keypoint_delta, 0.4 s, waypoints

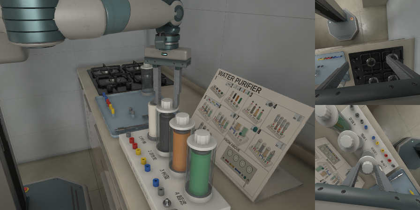R 27 299 705, 0 100 0, -91 0 41, 49. L -472 80 1529, 0 100 0, -38 0 93, 128. Base. Camera 532, 0 40 91, 100 1 0

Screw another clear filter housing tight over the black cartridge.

R500500500500500552497500446 L500500500500500500500500500 B500500500
